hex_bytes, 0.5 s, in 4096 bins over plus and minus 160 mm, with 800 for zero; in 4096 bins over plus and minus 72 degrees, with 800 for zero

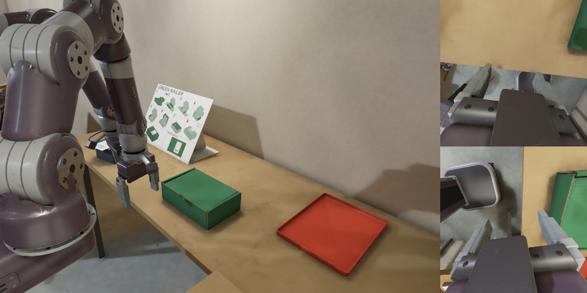R -223 483 711, 0 100 6, 61 -5 79, 94. L -332 494 910, 9 99 14, 64 5 -77, 85. Base. Camera 1396, 1 41 91, 100 -2 0

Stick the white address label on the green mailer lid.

8067FE7FF8008008000098031439719C0970ABC416800800800
